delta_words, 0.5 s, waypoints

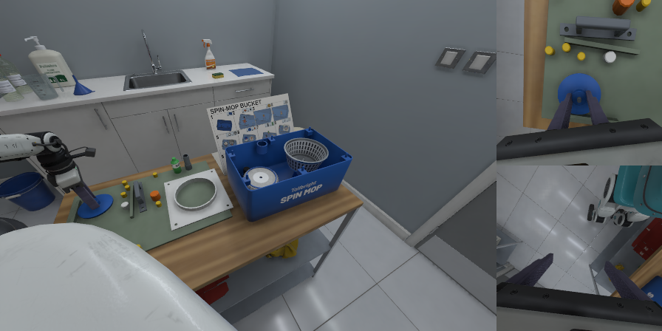R 379 249 -64, 0 100 0, -83 0 56, 128. L -577 535 423, 0 100 0, 68 0 -73, 35. Base. Head 34 40. Camera 570, 0 65 76, 100 0 0

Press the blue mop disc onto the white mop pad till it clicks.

R up 1 away 1 tipaway 0 L right 14 up 36 away 2 tipaway 0 close 11 B500500500
